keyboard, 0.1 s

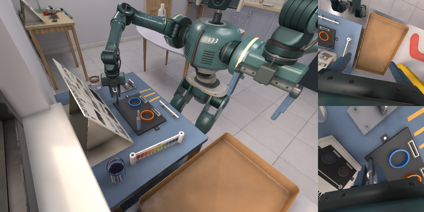R -195 525 656, 0 100 0, 97 0 24, 25. L 262 253 315, 0 100 0, 68 0 -74, 110. Base. Camera 599, 4 67 74, 100 -7 0

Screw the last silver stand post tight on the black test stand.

R> q11
